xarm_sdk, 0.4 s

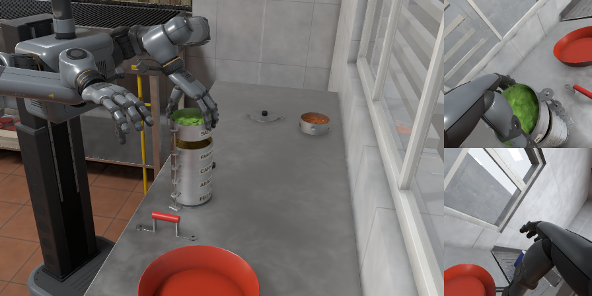R 649 -346 358, 58 -12 -80, 74 -33 59, 96, tips 17 -27 115, 31 120 115, 6 121 116, -19 121 112. L 572 -46 258, -3 0 -100, -99 -14 3, 96, tips 16 15 120, 30 -112 119, 6 -115 121, -18 -110 120. Base. Camera 1217 -935 764, -45 75 -47, 85 53 3
right.set_servo_cartesian([648.6, -346.4, 357.6, 143.8, -5.8, 70.3])
right.set_gripper_position(850)
right.move_thumb(16.8, -27.4, 115.1)
right.move_index(30.7, 120.2, 114.8)
right.move_middle(5.6, 121.2, 115.5)
right.move_ring(-19.5, 121.4, 112.0)
left.set_servo_cartesian([572.4, -46.1, 258.1, 178.3, 0.4, -82.2])
left.set_gripper_position(850)
left.move_thumb(16.2, 14.9, 120.3)
left.move_index(29.8, -112.0, 118.8)
left.move_middle(5.6, -115.2, 120.9)
left.move_ring(-18.3, -110.0, 119.8)
base.move(0.0, 0.0, 0.0)

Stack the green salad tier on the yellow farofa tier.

right.set_servo_cartesian([648.2, -346.5, 357.8, 143.8, -5.8, 70.3])
right.move_thumb(17.3, -27.5, 114.3)
right.move_index(31.0, 120.5, 114.2)
right.move_middle(5.6, 121.4, 115.7)
right.move_ring(-19.8, 121.4, 112.0)
left.set_servo_cartesian([572.9, -46.0, 245.2, 178.3, 0.5, -82.2])
left.move_thumb(13.7, -12.4, 123.5)
left.move_index(29.8, -91.6, 124.2)
left.move_middle(5.6, -94.5, 123.8)
left.move_ring(-18.3, -99.4, 122.6)
